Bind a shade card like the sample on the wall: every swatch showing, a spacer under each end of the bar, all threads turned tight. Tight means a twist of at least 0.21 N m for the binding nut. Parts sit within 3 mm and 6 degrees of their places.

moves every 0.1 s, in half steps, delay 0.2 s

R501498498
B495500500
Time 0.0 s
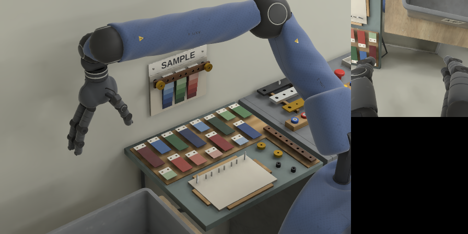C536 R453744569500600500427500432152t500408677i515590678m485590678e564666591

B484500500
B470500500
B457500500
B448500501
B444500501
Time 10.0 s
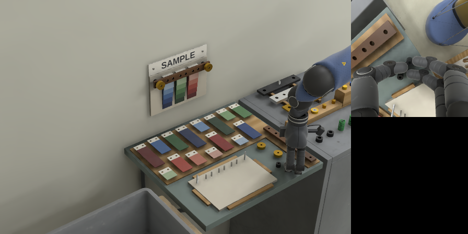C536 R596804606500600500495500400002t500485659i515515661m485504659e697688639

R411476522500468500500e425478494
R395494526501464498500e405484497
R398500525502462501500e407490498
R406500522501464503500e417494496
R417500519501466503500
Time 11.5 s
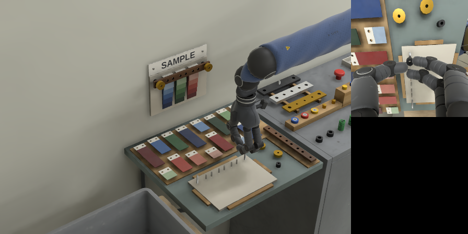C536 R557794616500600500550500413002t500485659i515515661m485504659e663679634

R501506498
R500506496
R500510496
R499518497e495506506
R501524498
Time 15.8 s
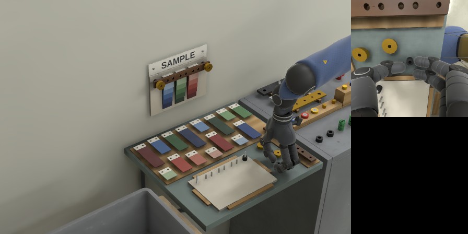C536 R585807611500600500552500415016t500480659i515519660m485518660e686686640

Rt500504499i500496500m500496500
Rt500505499i500495500m500495500
Rt500505500
Rt500504500i500495500m500495500
Rt500498500i500499500m500495500
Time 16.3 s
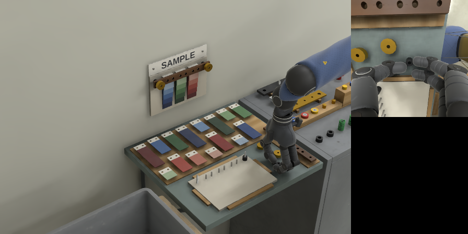C536 R585807610500600500552500415009t500484658i515515660m485515660e686686640

Ri500500499m500495500
Ri500500499m500495500
Rt500503499i500498499m500500499
Rt500505498i500496499m500500499
Rt500504500i500497500m500499500
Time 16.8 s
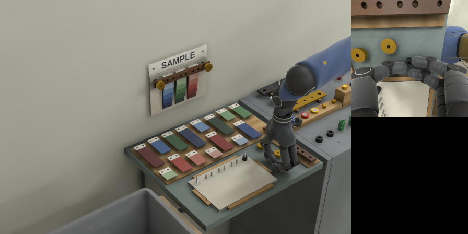C536 R585807611500600500552500415006t500482659i515514660m485508660e686686640

Rt500501500i500499500
Rt500502499i500497499m500498500
Rt500503498i500497498m500498499
Rt500504498i500495498m500497499
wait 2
R499484497
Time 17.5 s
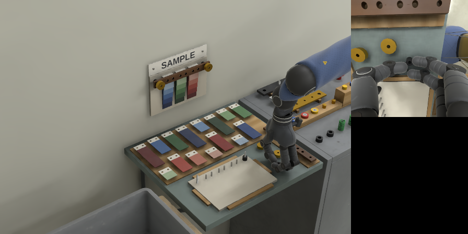C536 R585807611500600500552500415003t500484659i515515660m485506659e686686640

R499466497e513486488
R492444494e511476479
R477430488e499470475
R448446478e460472478
R419470470e421476483
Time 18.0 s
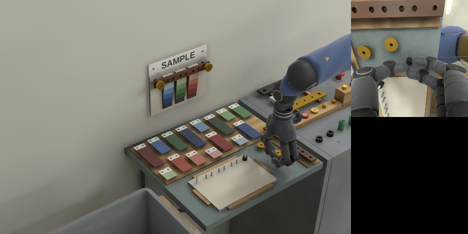C536 R584801610500600500552500415002t500485659i515515661m485504659e687683637

R405490466e403484487
R402498464e402490486
R404500463e404494486
R406498464e407498485
R404498463e408500483
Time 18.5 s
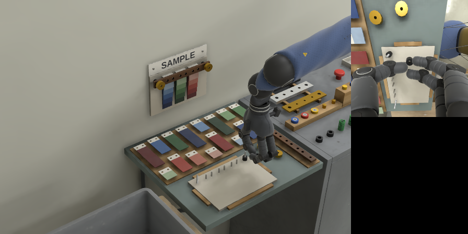C536 R563793603501600500552500415002t500485659i515515661m485504659e666676631

R404500463e407502480
R403500462501498503500e409504477
R404500463e412508474
R411500467e420510473
R422500472e430508474
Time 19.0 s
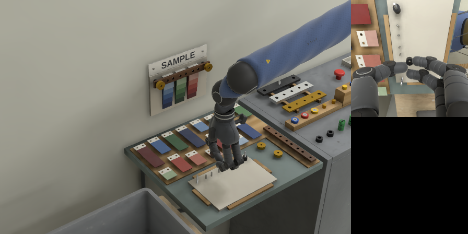C536 R537793593501600500553500415002t500485659i515515661m485504659e639675624

R442498478
R463498484
R482498491
hold
hold
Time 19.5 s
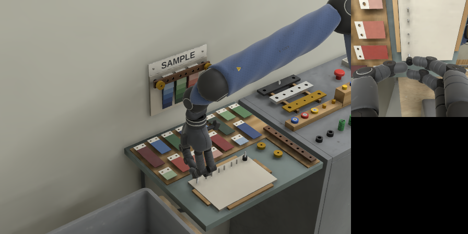C536 R518794587501600500553500415002t500485659i515515661m485504659e622676616

hold
R503502499
R504508500
R504510500
R503508499
